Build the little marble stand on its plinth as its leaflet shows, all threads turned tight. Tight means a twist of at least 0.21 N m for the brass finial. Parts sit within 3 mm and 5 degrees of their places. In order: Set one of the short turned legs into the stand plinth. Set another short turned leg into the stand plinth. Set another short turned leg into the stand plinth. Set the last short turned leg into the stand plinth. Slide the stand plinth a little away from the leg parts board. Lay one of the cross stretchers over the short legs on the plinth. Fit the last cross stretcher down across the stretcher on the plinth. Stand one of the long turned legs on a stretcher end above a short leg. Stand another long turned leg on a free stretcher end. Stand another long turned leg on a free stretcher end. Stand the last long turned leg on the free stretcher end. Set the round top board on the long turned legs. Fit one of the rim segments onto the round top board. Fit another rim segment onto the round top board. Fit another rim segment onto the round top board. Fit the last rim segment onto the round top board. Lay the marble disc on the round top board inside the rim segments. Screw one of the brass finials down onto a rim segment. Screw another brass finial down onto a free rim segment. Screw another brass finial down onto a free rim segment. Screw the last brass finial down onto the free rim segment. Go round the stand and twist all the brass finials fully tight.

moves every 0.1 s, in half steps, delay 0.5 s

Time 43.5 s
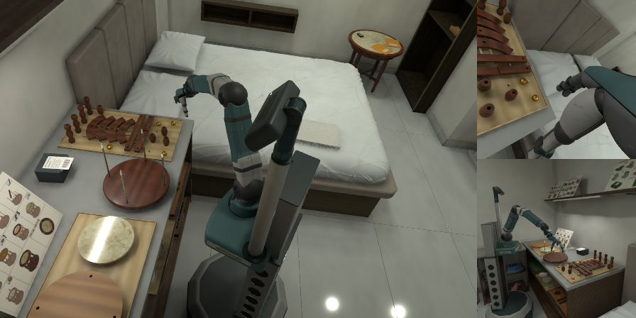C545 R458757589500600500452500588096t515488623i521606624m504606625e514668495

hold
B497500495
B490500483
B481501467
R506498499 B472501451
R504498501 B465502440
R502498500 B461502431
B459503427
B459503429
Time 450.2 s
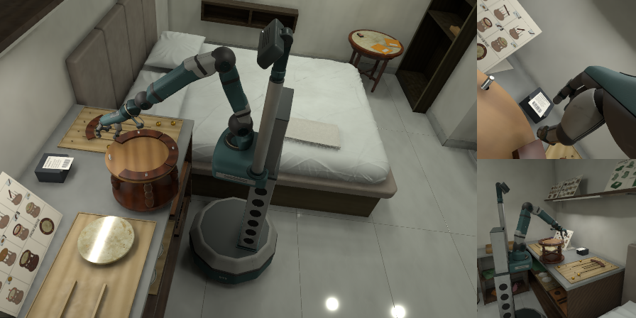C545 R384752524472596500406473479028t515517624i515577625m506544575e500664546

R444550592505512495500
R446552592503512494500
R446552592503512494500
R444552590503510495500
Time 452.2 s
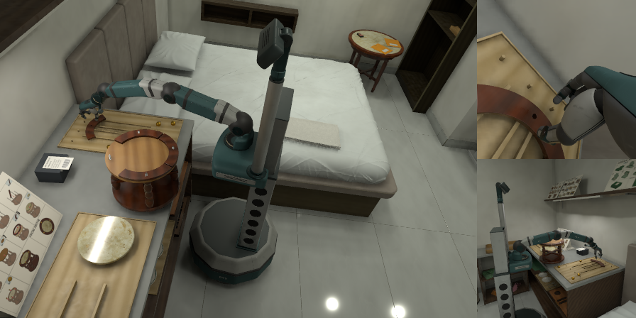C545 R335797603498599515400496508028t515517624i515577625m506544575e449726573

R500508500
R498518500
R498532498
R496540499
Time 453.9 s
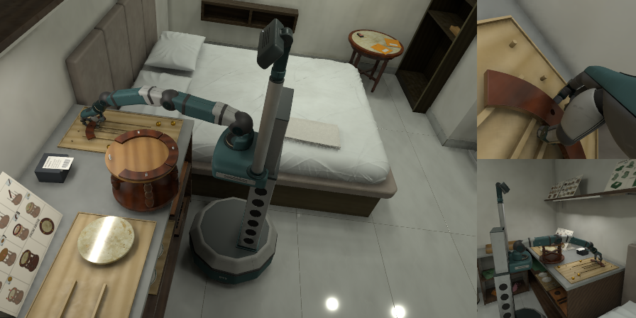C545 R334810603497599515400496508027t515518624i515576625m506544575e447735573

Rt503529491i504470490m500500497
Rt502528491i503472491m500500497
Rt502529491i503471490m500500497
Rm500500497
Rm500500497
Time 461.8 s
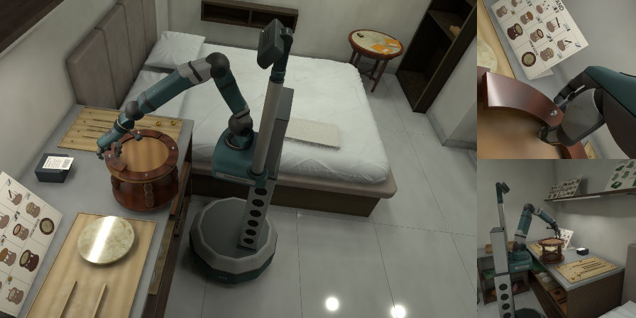C545 R396755496493600504410495457033t514514624i515580625m506544567e498666539

R526464486490500515500m500500501
R539476478485498522500
R545486476481498527500
R547492473479498527500
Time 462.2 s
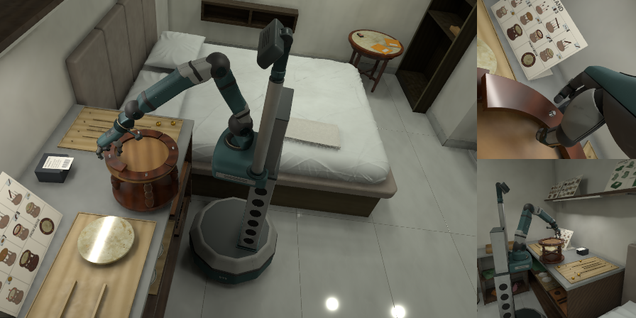C545 R396754496493600504410495457033t515514624i515580625m506543573e499665539

R541504476481498523500
R530522482486498516500
R516532488491498509500
R507530491
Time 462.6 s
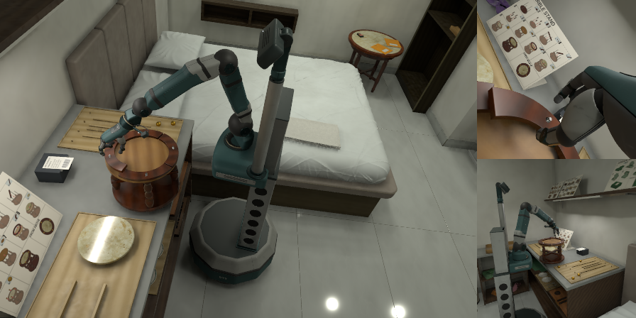C545 R401747492480598495412480457033t515514624i515580625m506543574e510661542

R501518492
R496508488500498500500
R492500485
R492500483500498500500
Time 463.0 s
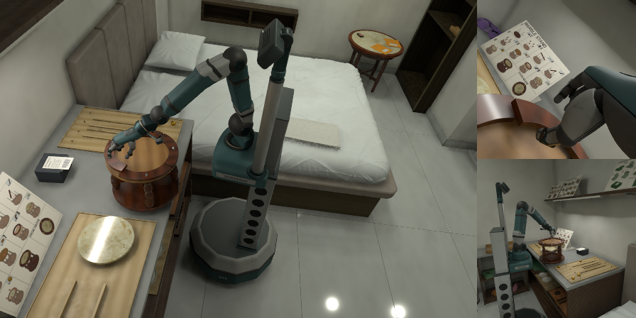C545 R408749488466593484417462460033t515514624i515580625m506543574e513661543

R492500483500498500500
R492500485500498500500
R494500487500498500500
R494500489
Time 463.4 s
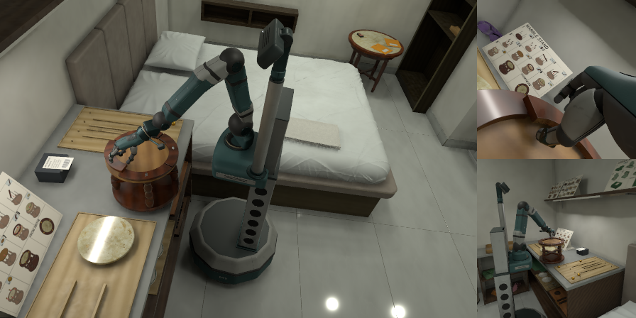C545 R408752486465592482418461459033t515514624i515580625m506543574e510661541

R497500492
hold
hold
hold
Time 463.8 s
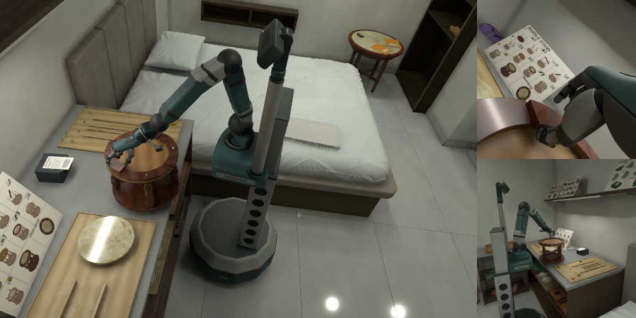C545 R406752483466592482418461458033t515514624i515580625m506543574e508662540

R503496504
R505490509
R507472509
R505454505
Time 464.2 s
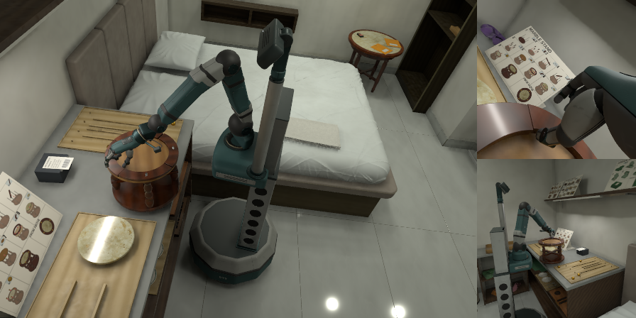C545 R406752481466592482418461458033t515514624i515580625m506543574e508662539

R500444502
R500446502
R500458502
R500472500
R500488500
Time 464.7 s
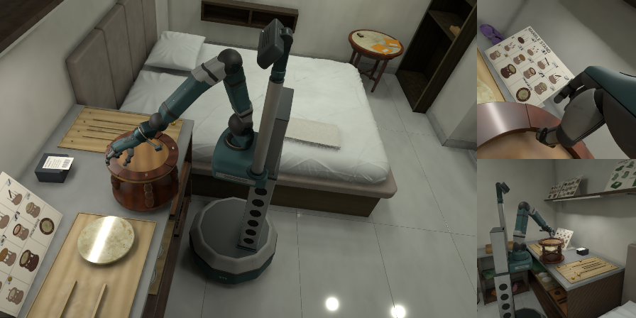C545 R407749483465592482418461458033t515514624i515580625m506543574e512661542

hold
hold
hold
B500500498
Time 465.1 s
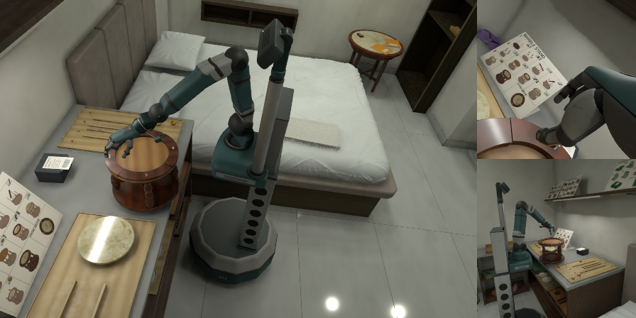C545 R407739483465592482418461458033t515514624i515580625m506543574e516660544

B500500490
B499500479
R498500502500500500500 B499500467
B499500457
R498500502 B499500448
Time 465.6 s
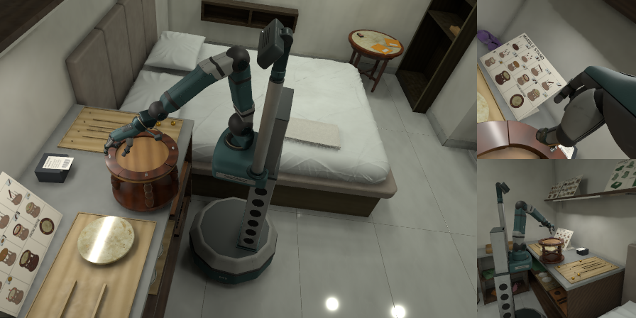C545 R407738483465592482418461458033t515514624i515580625m506543574e516660544

B498500439
B498500432
R500500502 B498500426
B498500421
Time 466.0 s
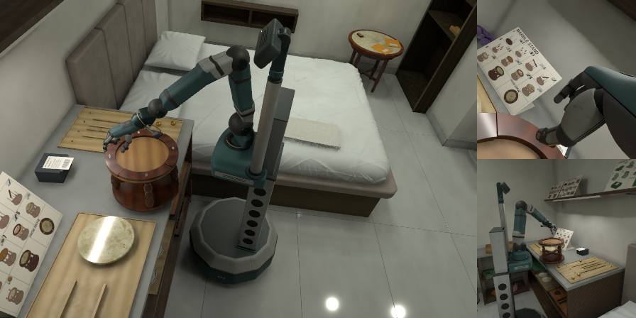C545 R403738493464592485415461464033t515514624i515580625m506543574e516660546

R500500502500500500500 B497500418
B497500417
B498500417
B498500419
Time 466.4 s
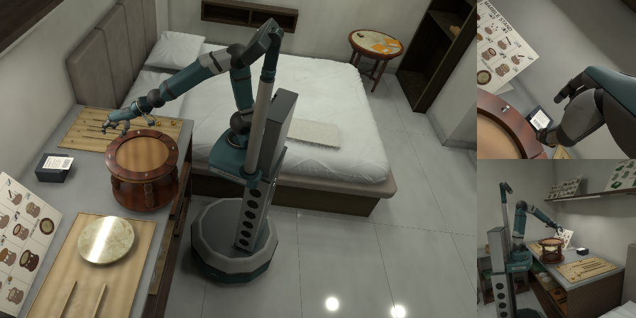C545 R396738519462592491410461479033t515514624i515580625m506543574e517660551

B498500422
B498500427
B498500434
B498500441
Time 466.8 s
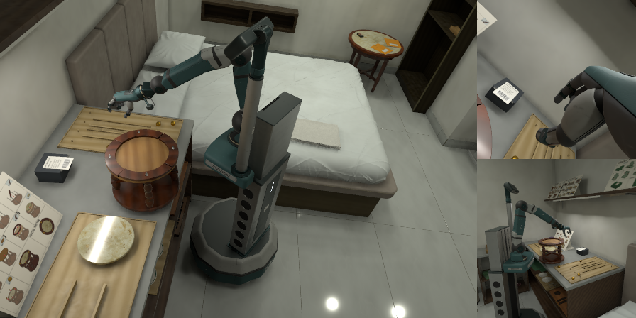C545 R394738554461592501408461501033t515514624i515580625m506543574e520660557

B498500449
B499500459
R500500500 B499500470
R500500498 B500500481
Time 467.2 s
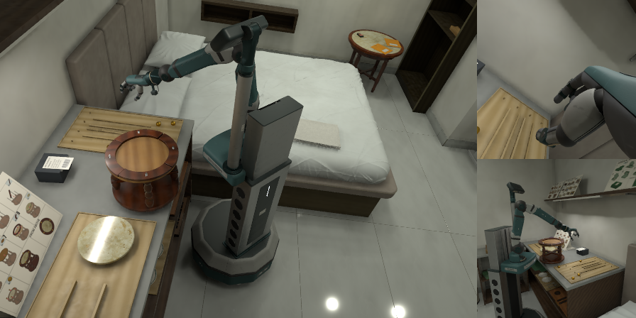C545 R400738587462592509410461521033t515514624i515580625m506543574e523660562

B499500491
R500500498 B495500496
B486500493
B476500486
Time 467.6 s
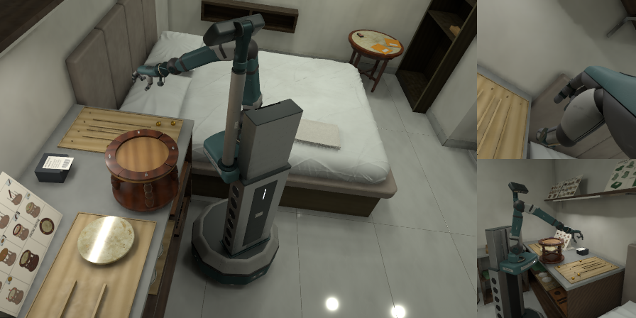C545 R408738606464592514414461534033t515514624i515580625m506543574e526660564

B466501480
R502498500 B457501474
B448501470
B442502466
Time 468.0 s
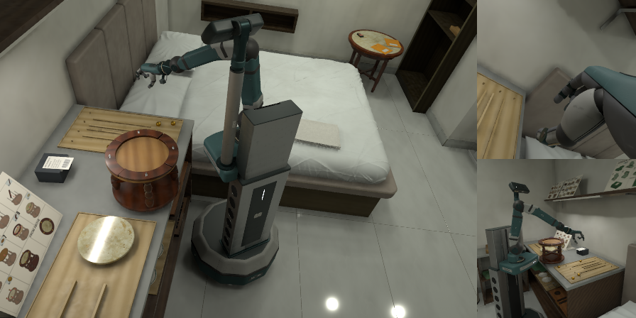C545 R410738608464592515415461536033t515514624i515580625m506543574e527660563

B436502461
B432503460
B429503459
R502498500 B428503459
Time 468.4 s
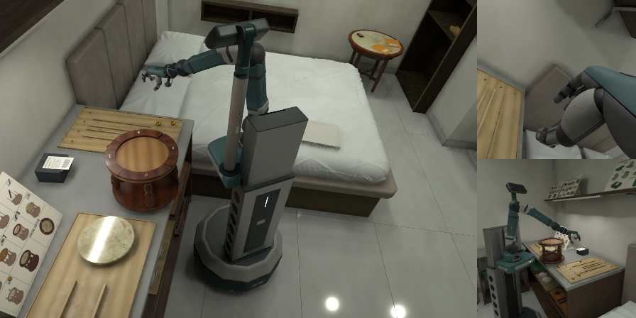C545 R421738604465592517418461541033t515514624i515580625m506543574e536660549

B429503460
B431503460
B434502462
B440502466
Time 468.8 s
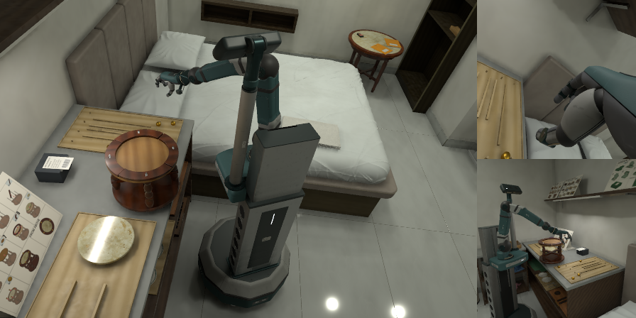C545 R440738593467592521423461550033t515514624i515580625m506543574e548660525

B446502468
B453502472
B462501479
R498500500 B471501485
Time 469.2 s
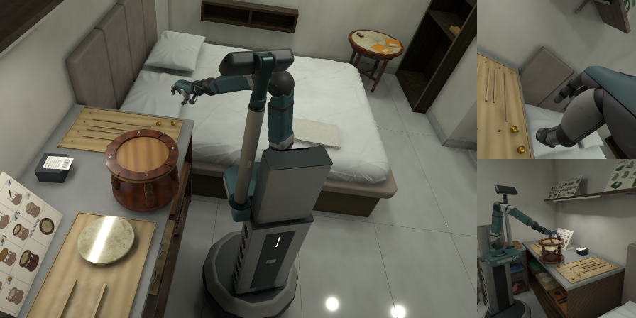C545 R459738579470592525429461559033t515514624i515580625m506543574e558660498

R496502503 B481500490
hold
hold
hold
